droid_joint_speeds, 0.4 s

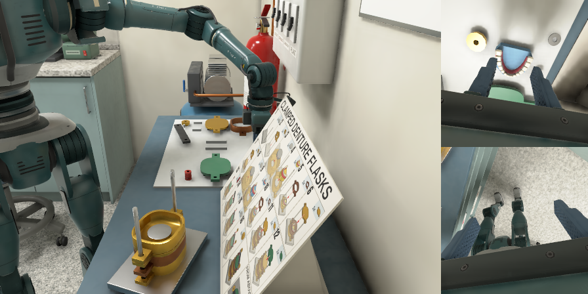R joints 119 47 -94 114 -65 97 -112, 378 -176 1225, 0 0 -100, 0 -100 0, 110. L joints 60 74 -80 81 -94 70 57, 427 503 917, 1 -2 -100, 77 -64 2, 50. Torso joints 502. Base. Camera 1038 -150 1347, -69 58 -43, 65 76 0

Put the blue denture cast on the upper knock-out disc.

[0.00, 0.00, 0.00, 0.00, 0.00, 0.00, 0.00, 0.00, -0.01, -0.01, 0.00, -0.02, -0.01, -0.02, -0.01, 0.54, 0.000, 0.000, 0.000, 0.000]
